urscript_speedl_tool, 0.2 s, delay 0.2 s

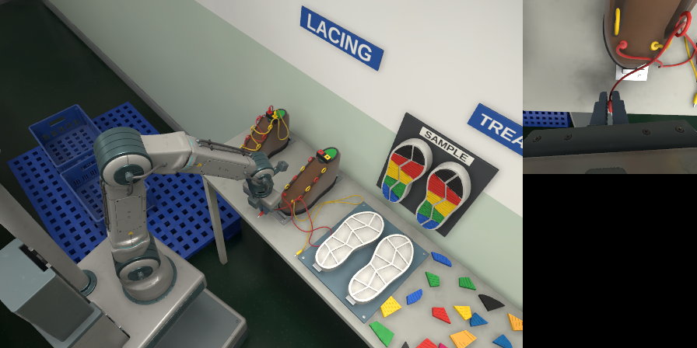R 7 990 624, 8 99 7, 75 -1 -67, 7. Camera 1034, 0 79 61, 100 0 0

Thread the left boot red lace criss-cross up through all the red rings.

speedl(in_tool([0.173, -0.122, -0.165, -0.15, 0.65, -0.73]), a=5)
rq_move(255)
